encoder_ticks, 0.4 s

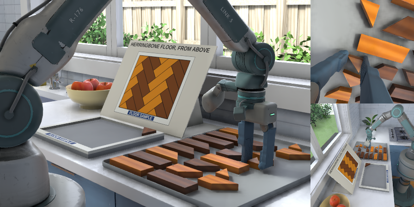R joints 2 36 100 1 44 -15, 592 -17 18, 0 1 -100, -22 97 1, 38. Torso joints 196. Base. Camera -115 -853 379, 47 86 -20, 88 -48 -1
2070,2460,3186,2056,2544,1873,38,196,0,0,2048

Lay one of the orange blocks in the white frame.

2059,2422,3182,2056,2588,1873,34,196,0,0,2048
